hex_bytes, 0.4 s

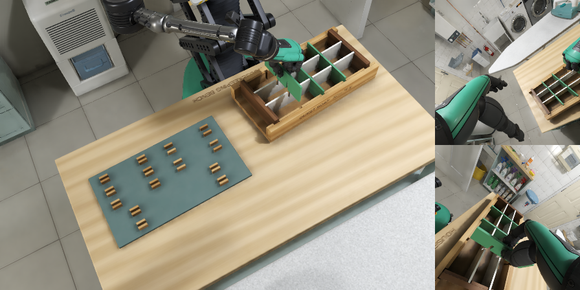R 90 902 740, 3 100 -3, 85 -1 52, 0, tips 15 39 124, 23 54 126, 6 54 126, -10 43 56, -22 42 51. L 274 653 953, 0 100 0, -50 0 87, 96, tips 15 12 123, 21 -106 124, 4 -106 125, -13 -107 122, -28 -104 102. Camera 1038, -8 86 50, 100 9 0

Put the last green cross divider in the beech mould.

7FC8398208007FD7D5FFF800800800800800800800800800800800800800800800800800800800800800000800800800800800800800800800800800800800800800
